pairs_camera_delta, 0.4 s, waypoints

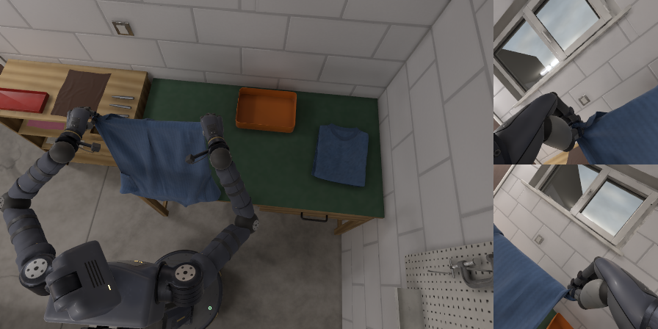R -154 -159 1151, -16 -23 96, -22 -94 -26, 0, tips 14 44 123, 23 51 126, 3 48 126, -12 47 122, -27 49 110. L -585 -188 1160, 4 -25 97, -6 97 25, 0, tips 17 -37 122, 22 -48 125, 4 -43 124, -13 -47 121, -28 -49 109. Base. Camera 2361, 0 -36 -93

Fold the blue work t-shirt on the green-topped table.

R: position x=-1 y=+2 z=-4 rotation rx=+0.1 ry=+0.0 rz=+0.0 thumb thumb_x=+7 thumb_y=+39 thumb_z=-26 index index_x=-5 index_y=-28 index_z=-15 middle middle_x=+3 middle_y=-14 middle_z=-8 ring ring_x=+0 ring_y=+0 ring_z=+0 little little_x=+0 little_y=+1 little_z=+0 | L: position x=+0 y=+2 z=-3 rotation rx=+0.1 ry=+0.0 rz=+0.0 grip=+1 thumb thumb_x=+4 thumb_y=-36 thumb_z=-21 index index_x=-4 index_y=+24 index_z=-14 middle middle_x=+2 middle_y=+8 middle_z=-6 ring ring_x=+0 ring_y=+0 ring_z=+0 | base forward=+68 left=+0 turn_left=-0.2
